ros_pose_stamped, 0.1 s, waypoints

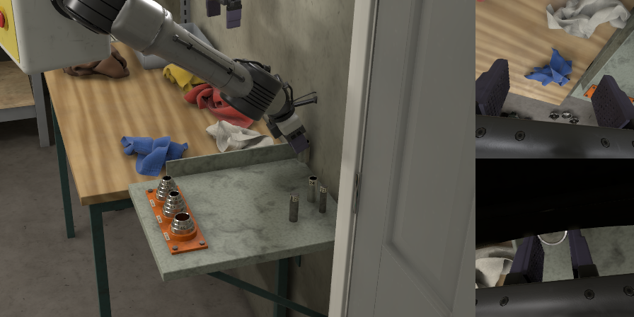R 608 -64 77, 45 -9 -89, -20 -98 0, 30. L 563 239 329, 0 0 -100, 0 -100 0, 94. Camera -450 -1513 1057, 45 74 -50, 86 -51 1
right_pose: {position: {x: 0.6078, y: -0.0639, z: 0.0774}, orientation: {x: 0.967, y: -0.099, z: 0.232, w: 0.022}}
right_gripper: {position: 0.0299}
left_pose: {position: {x: 0.5626, y: 0.2393, z: 0.3288}, orientation: {x: 1.000, y: 0.000, z: 0.000, w: 0.000}}
left_gripper: {position: 0.0940}

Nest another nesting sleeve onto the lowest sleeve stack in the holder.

right_pose: {position: {x: 0.6077, y: -0.0639, z: 0.0822}, orientation: {x: 0.967, y: -0.098, z: 0.233, w: 0.023}}
right_gripper: {position: 0.0190}
left_pose: {position: {x: 0.5626, y: 0.2393, z: 0.3288}, orientation: {x: 1.000, y: 0.003, z: 0.000, w: 0.000}}
